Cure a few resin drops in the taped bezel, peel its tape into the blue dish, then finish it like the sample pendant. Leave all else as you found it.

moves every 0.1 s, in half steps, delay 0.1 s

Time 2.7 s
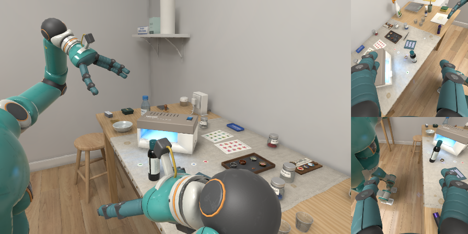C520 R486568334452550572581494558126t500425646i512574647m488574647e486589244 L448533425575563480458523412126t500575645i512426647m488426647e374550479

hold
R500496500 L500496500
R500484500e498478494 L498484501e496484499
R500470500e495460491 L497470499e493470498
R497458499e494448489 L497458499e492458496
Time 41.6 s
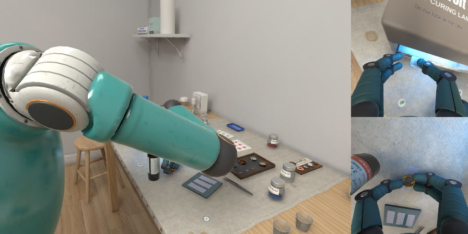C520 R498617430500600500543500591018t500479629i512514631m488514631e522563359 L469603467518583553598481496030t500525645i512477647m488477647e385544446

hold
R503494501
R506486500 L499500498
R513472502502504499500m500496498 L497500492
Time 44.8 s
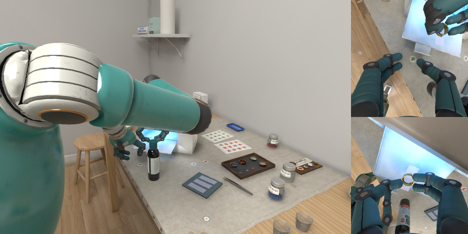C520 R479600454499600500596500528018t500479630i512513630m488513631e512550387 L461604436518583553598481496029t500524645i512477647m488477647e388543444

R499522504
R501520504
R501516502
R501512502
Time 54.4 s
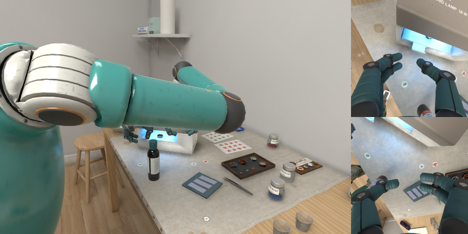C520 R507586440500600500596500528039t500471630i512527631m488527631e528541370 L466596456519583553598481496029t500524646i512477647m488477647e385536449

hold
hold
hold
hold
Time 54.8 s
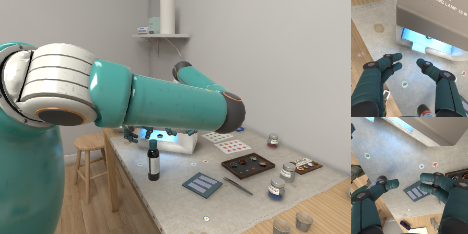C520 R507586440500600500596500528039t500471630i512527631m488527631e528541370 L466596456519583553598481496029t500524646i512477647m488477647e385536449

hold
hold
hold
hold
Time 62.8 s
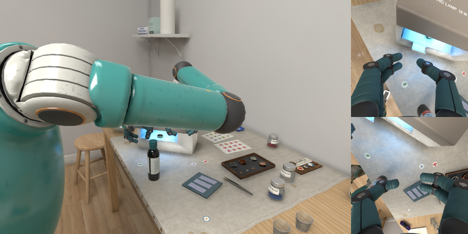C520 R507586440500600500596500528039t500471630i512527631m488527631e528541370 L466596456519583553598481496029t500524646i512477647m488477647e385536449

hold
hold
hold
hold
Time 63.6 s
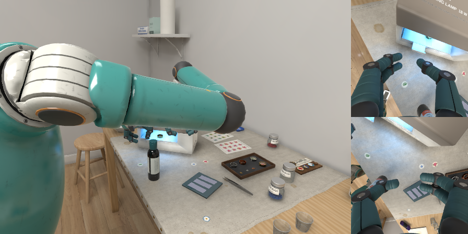C520 R507586440500600500596500528039t500471630i512527631m488527631e528541370 L466596456519583553598481496029t500524646i512477647m488477647e385536449

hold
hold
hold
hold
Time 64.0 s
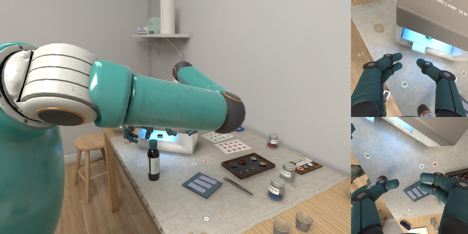C520 R507586440500600500596500528039t500471630i512527631m488527631e528541370 L466596456519583553598481496029t500524646i512477647m488477647e385536449

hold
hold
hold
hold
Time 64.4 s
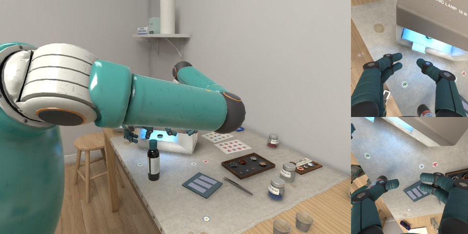C520 R507586440500600500596500528039t500471630i512527631m488527631e528541370 L466596456519583553598481496029t500524646i512477647m488477647e385536449

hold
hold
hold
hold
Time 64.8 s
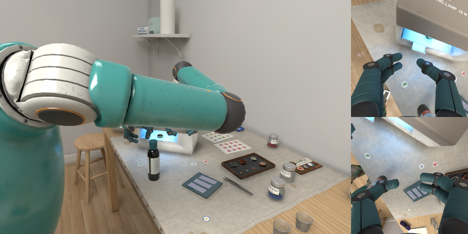C520 R507586440500600500596500528039t500471630i512527631m488527631e528541370 L466596456519583553598481496029t500524646i512477647m488477647e385536449

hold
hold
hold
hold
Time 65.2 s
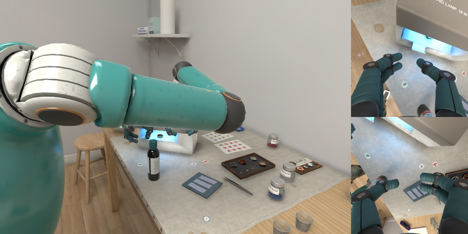C520 R507586440500600500596500528039t500471630i512527631m488527631e528541370 L466596456519583553598481496029t500524646i512477647m488477647e385536449

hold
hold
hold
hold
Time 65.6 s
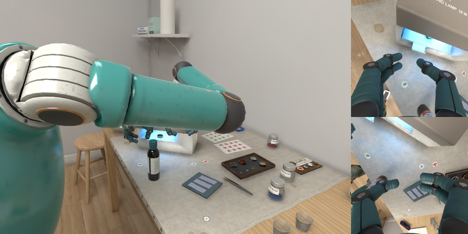C520 R507586440500600500596500528039t500471630i512527631m488527631e528541370 L466596456519583553598481496029t500524646i512477647m488477647e385536449

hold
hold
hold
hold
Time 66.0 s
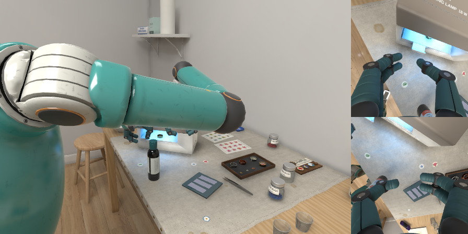C520 R507586440500600500596500528039t500471630i512527631m488527631e528541370 L466596456519583553598481496029t500524646i512477647m488477647e385536449

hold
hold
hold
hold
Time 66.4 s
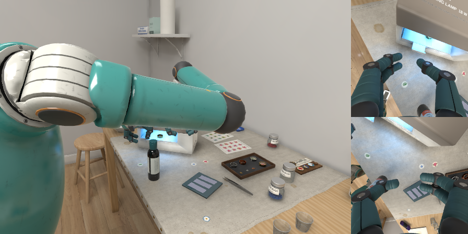C520 R507586440500600500596500528039t500471630i512527631m488527631e528541370 L466596456519583553598481496029t500524646i512477647m488477647e385536449

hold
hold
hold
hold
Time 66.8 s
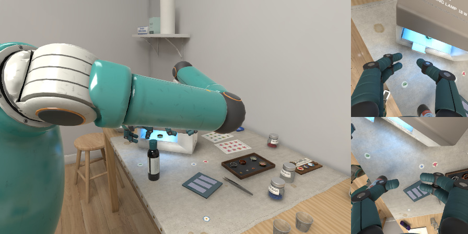C520 R507586440500600500596500528039t500471630i512527631m488527631e528541370 L466596456519583553598481496029t500524646i512477647m488477647e385536449

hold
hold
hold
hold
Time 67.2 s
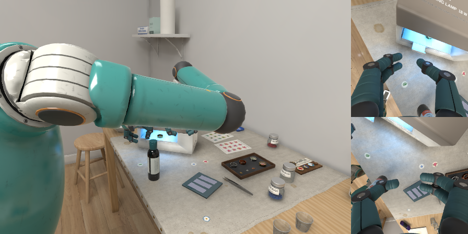C520 R507586440500600500596500528039t500471630i512527631m488527631e528541370 L466596456519583553598481496029t500524646i512477647m488477647e385536449

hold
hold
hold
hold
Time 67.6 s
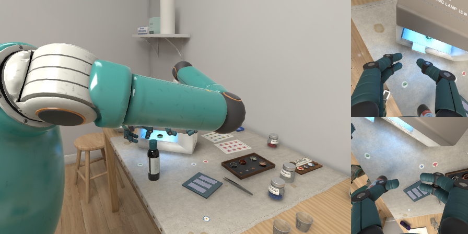C520 R507586440500600500596500528039t500471630i512527631m488527631e528541370 L466596456519583553598481496029t500524646i512477647m488477647e385536449

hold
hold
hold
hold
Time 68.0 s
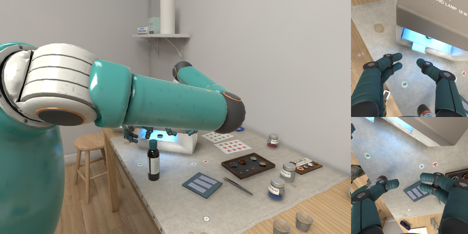C520 R507586440500600500596500528039t500471630i512527631m488527631e528541370 L466596456519583553598481496029t500524646i512477647m488477647e385536449

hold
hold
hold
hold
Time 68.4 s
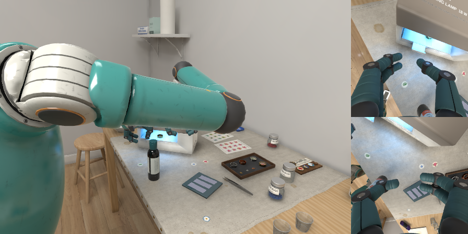C520 R507586440500600500596500528039t500471630i512527631m488527631e528541370 L466596456519583553598481496029t500524646i512477647m488477647e385536449

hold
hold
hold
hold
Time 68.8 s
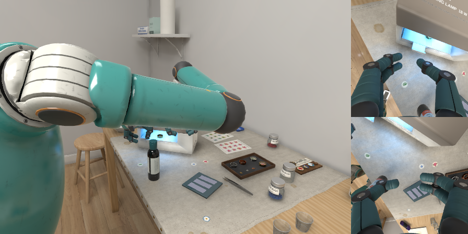C520 R507586440500600500596500528039t500471630i512527631m488527631e528541370 L466596456519583553598481496029t500524646i512477647m488477647e385536449

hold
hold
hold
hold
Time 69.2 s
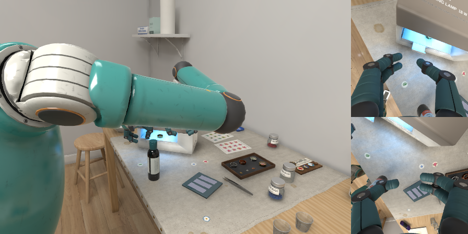C520 R507586440500600500596500528039t500471630i512527631m488527631e528541370 L466596456519583553598481496029t500524646i512477647m488477647e385536449

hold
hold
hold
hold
